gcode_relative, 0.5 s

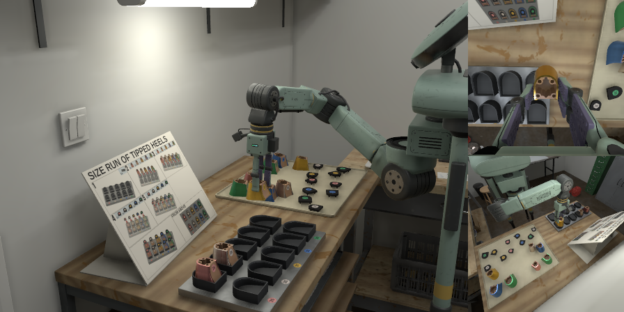R 602 185 995, 5 -1 -100, 2 -100 1, 42. Base. Camera 82 1337 1451, 44 -85 -29, -89 -46 -2

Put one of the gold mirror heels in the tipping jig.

G91 G1 X-21.8 Y134.8 Z-4.2 A-0.1 B2.3 C-0.8 S30.8
